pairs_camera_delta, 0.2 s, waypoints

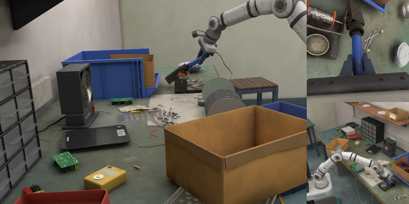R 234 -211 1845, -30 70 65, -21 -71 67, 23. Camera 1201, -5 -96 -27

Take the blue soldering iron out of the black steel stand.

position x=+15 y=-9 z=-4 rotation rx=+0.0 ry=+0.0 rz=-0.1 grip=-22
